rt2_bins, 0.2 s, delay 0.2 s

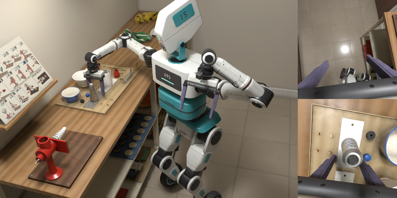R 311 -519 40, 1 0 -100, 46 -89 1, 80. L 296 345 323, 30 0 -95, 48 -86 15, 128. Base. Camera 1233 1192 1264, -51 -65 -56, -75 66 -7

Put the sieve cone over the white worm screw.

0 128 128 127 128 128 128 96 128 128 128 128 128 128 0 128 128 128
